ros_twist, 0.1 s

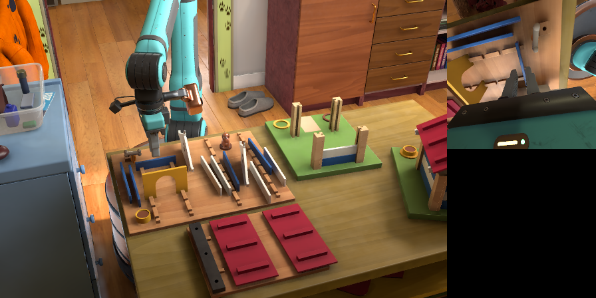R 437 -255 68, 0 0 -100, -98 19 0, 17. Camera 1525 -630 839, -73 39 -56, 47 88 -1

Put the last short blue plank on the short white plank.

twist: {linear: {x: 0.000, y: 0.000, z: 0.000}, angular: {x: 0.00, y: 0.00, z: 0.00}}
gripper: {position: 0.017}
